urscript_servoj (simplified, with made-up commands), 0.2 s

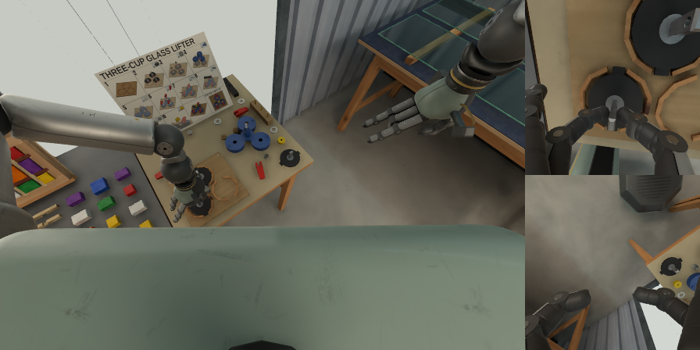R joints -19 129 17 127 -61 25 56, 411 -360 330, 0 0 -100, 0 100 0, 45, tips 0 -32 129, 23 101 131, 0 31 130, -23 101 131. L joints 84 44 -122 124 -66 -21 -68, 334 230 51, -6 7 -100, 57 -82 -9, 7, tips 0 14 144, 23 -81 144, 0 -11 146, -23 -89 140. Torso joints 883. Base. Camera 116 -1 728, 42 0 -91, -1 -100 0
right: servoj([-0.3284, 2.2558, 0.3014, 2.2181, -1.0708, 0.4368, 0.9809])
right: rq_move(164)
right: set_thumb([0.000, -0.032, 0.129])
right: set_index([0.023, 0.101, 0.131])
right: set_middle([0.000, 0.031, 0.130])
right: set_ring([-0.023, 0.101, 0.131])
left: servoj([1.4698, 0.7614, -2.1375, 2.1575, -1.1483, -0.3618, -1.1892])
left: rq_move(240)
left: set_thumb([0.000, 0.014, 0.144])
left: set_index([0.023, -0.081, 0.144])
left: set_middle([0.000, -0.011, 0.146])
left: set_ring([-0.023, -0.089, 0.140])
set_torso([0.883])
set_base([0.000, 0.000, 0.0000])

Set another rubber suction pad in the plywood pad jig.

right: set_index([0.023, 0.104, 0.128])
right: set_middle([0.000, 0.031, 0.131])
right: set_ring([-0.023, 0.104, 0.128])
left: rq_move(227)
left: set_thumb([0.000, 0.017, 0.144])
left: set_middle([0.000, -0.014, 0.146])
left: set_ring([-0.023, -0.089, 0.139])
set_base([0.000, 0.000, -0.0004])
